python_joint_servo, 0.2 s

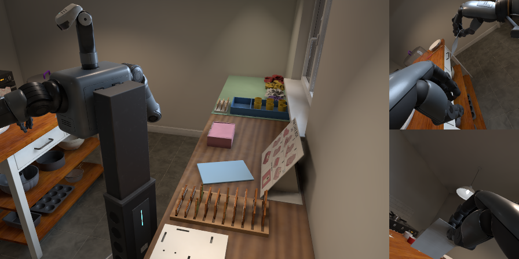R joints -2 36 -40 128 109 65 -92, 537 -157 263, 88 -19 -44, 41 -17 90, 0, tips 17 42 122, 24 53 124, 6 55 124, -13 53 121. L joints 36 66 -50 126 65 -44 4, 510 85 242, 6 -12 -99, -51 85 -13, 16, tips 16 -31 124, 25 -63 124, 6 -63 125, -13 -40 67. Torso joints 841. Base. Camera -919 713 891, 50 -75 -44, -83 -56 2
right.servo_j([-0.030, 0.636, -0.699, 2.232, 1.897, 1.135, -1.604])
right.gripper.move(0.000)
right.move_thumb(0.017, 0.042, 0.122)
right.move_index(0.024, 0.053, 0.124)
right.move_middle(0.006, 0.055, 0.124)
right.move_ring(-0.013, 0.053, 0.121)
left.servo_j([0.627, 1.153, -0.880, 2.194, 1.138, -0.765, 0.078])
left.gripper.move(0.016)
left.move_thumb(0.016, -0.031, 0.124)
left.move_index(0.025, -0.063, 0.124)
left.move_middle(0.006, -0.063, 0.125)
left.move_ring(-0.013, -0.040, 0.067)
torso.move(0.841)
base.move(0.000, 0.000, 0.000)

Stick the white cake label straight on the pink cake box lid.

right.servo_j([-0.030, 0.637, -0.699, 2.232, 1.898, 1.134, -1.603])
right.move_thumb(0.019, 0.049, 0.120)
right.move_index(0.023, 0.046, 0.121)
right.move_middle(0.006, 0.053, 0.123)
right.move_ring(-0.013, 0.054, 0.121)
left.servo_j([0.627, 1.153, -0.880, 2.194, 1.137, -0.766, 0.079])
left.move_index(0.025, -0.063, 0.125)
base.move(0.000, 0.000, 0.004)
